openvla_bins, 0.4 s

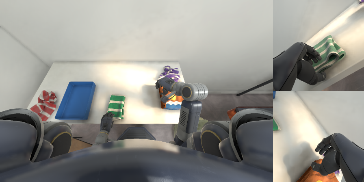R 147 -4 572, -4 40 92, -42 -84 34, 30, tips 15 24 124, 21 69 126, 4 69 126, -13 70 121, -27 72 109. L -183 213 702, 3 0 100, -5 100 0, 36, tips 15 -21 124, 21 -72 126, 4 -72 126, -12 -72 121, -28 -75 109. Base. Head 0 62. Camera 746, 0 -47 -88

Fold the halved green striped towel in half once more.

128 128 128 128 128 128 81 128 128 128 128 128 128 128 128 128 128 128 128 128 128 128 128 120 131 128 128 128 45 128 123 128 128 135 128 128 134 128 128 132 128 128 134 128 128 128 128 128 128
